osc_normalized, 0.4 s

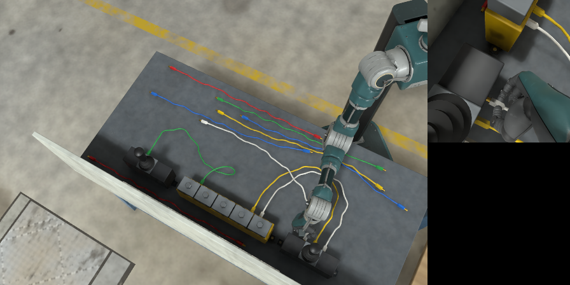R 470 -494 46, 54 22 -81, -56 -62 -54, 1, tips 18 35 106, 19 57 108, 7 44 63, -10 42 56, -22 42 51. Base. Camera 704 -775 1760, -39 1 -92, 23 97 -9

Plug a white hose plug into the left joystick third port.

[0.016, -0.015, 0.002, 0.028, 0.022, -0.026, 1.00, 0.000, 0.000, 0.000, 0.000, 0.000, 0.000, 0.000, 0.000, 0.000, 0.000, 0.000, 0.000, 0.000, 0.000, 0.000, 0.000, 0.000, 0.000]
